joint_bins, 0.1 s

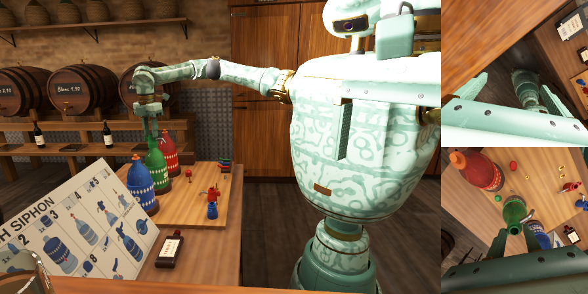R joints -48 114 45 72 -105 101 123, 470 -555 266, 0 -1 -100, -41 91 -1, 35. L joints 134 48 -109 94 157 -122 85, 464 282 410, 0 0 -100, 0 -100 0, 110. Torso joints 368. Base. Camera 775 401 531, -52 -79 -33, -83 56 -4

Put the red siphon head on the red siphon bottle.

131 128 127 128 127 131 127 82 128 128 128 128 128 128 128 255 128 128 128 128
